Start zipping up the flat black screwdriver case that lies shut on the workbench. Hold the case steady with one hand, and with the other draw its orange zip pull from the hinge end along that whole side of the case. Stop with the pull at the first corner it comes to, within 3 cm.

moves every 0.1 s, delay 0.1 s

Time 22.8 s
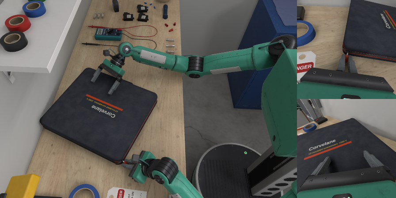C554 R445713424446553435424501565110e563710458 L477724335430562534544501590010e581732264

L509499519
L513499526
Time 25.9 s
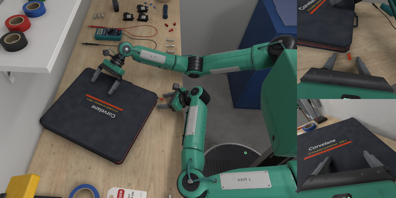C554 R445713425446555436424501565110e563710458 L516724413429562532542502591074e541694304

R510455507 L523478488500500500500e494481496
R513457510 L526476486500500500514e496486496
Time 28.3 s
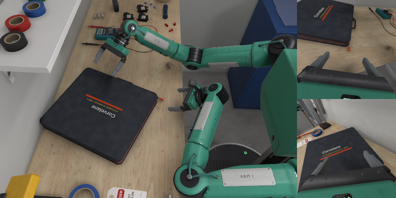C554 R451688432446556437424500565110e562702465 L530710405429562532542502591110e536678302

done
